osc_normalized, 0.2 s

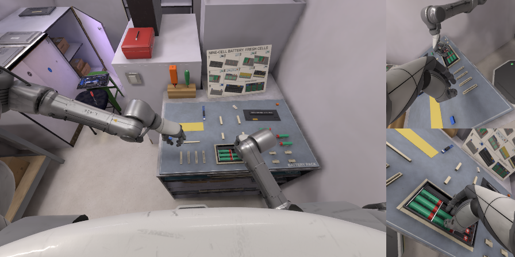R 425 -253 46, -26 0 -97, 97 1 -26, 21, tips 15 32 135, 26 69 135, 7 68 135, -11 44 67. L 444 68 147, 0 0 -100, 2 100 0, 12, tips 16 -36 134, 25 -65 135, 6 -65 135, -11 -44 71. Base. Camera 125 -3 751, 55 -2 -84, -4 -100 0

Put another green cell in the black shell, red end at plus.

[0.000, 0.000, 0.000, 0.000, 0.000, 0.000, 0.58, 0.000, 0.000, 0.000, 0.000, 0.000, 0.000, 0.000, 0.000, 0.000, 0.000, 0.000, 0.000, 0.000, 0.000, 0.000, 0.000, 0.000, 0.000, 0.77, 0.000, 0.000, 0.000, 0.000, 0.000, 0.000, 0.000, 0.000, 0.000, 0.000, 0.000, 0.000, 0.000, 0.000, 0.000]
